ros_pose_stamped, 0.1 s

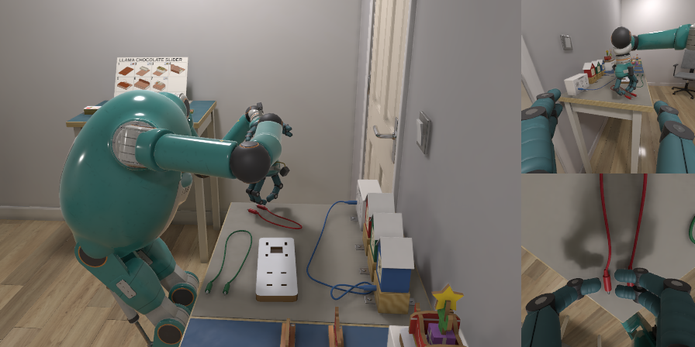R 395 -106 26, -8 -9 -99, -68 -72 12, 16, tips 0 -17 130, 12 16 130, -12 16 130. L 403 185 147, 25 -97 -7, -96 -24 -13, 126, tips 0 75 145, 12 -74 147, -12 -74 147. Base. Camera 430 -1385 623, -3 93 -37, 100 3 -2
right_pose: {position: {x: 0.3948, y: -0.1059, z: 0.0257}, orientation: {x: 0.928, y: -0.367, z: -0.020, w: 0.055}}
right_gripper: {position: 0.0162}
right_thumb: {thumb_x: 0.0000, thumb_y: -0.0174, thumb_z: 0.1296}
right_index: {index_x: 0.0115, index_y: 0.0159, index_z: 0.1305}
right_middle: {middle_x: -0.0115, middle_y: 0.0161, middle_z: 0.1304}
left_pose: {position: {x: 0.4034, y: 0.1849, z: 0.1474}, orientation: {x: 0.547, y: -0.485, z: 0.565, w: 0.382}}
left_gripper: {position: 0.1261}
left_thumb: {thumb_x: 0.0000, thumb_y: 0.0752, thumb_z: 0.1454}
left_index: {index_x: 0.0115, index_y: -0.0741, index_z: 0.1465}
left_middle: {middle_x: -0.0115, middle_y: -0.0741, middle_z: 0.1465}
base: {forward: 0.0000, left: 0.0000, turn_left: 0.000}

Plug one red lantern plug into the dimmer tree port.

right_pose: {position: {x: 0.3958, y: -0.1058, z: 0.0117}, orientation: {x: 0.938, y: -0.342, z: -0.021, w: 0.052}}
right_gripper: {position: 0.0163}
right_thumb: {thumb_x: 0.0000, thumb_y: -0.0173, thumb_z: 0.1296}
right_index: {index_x: 0.0115, index_y: 0.0158, index_z: 0.1306}
right_middle: {middle_x: -0.0115, middle_y: 0.0158, middle_z: 0.1302}
